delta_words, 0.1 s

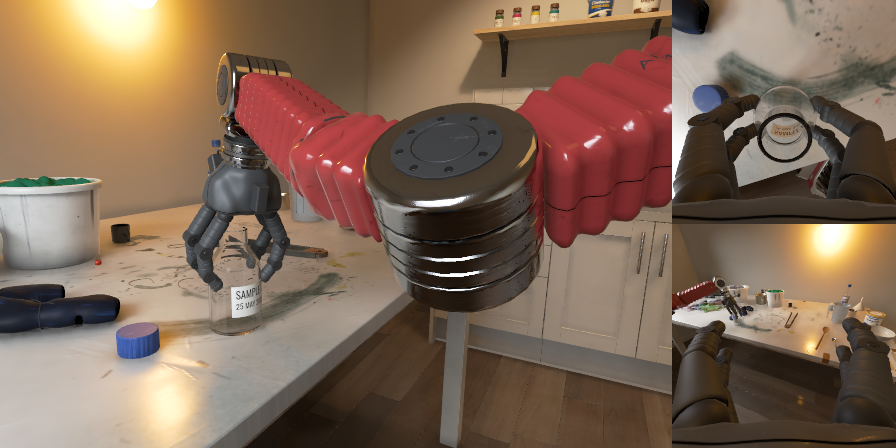R 607 -73 844, -99 7 14, 14 -3 99, 126, tips 18 -74 147, 18 74 147, -18 74 147, -18 -74 147. L -132 179 586, -16 97 18, 79 1 62, 55, tips 19 36 146, 18 -35 146, -18 -33 146, -18 35 146. Camera 260, 0 19 98, 100 -1 0

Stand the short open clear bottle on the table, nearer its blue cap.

R right 0 L down 1 tipaway 0 close 2t500501500i500499500m500499500r500501500
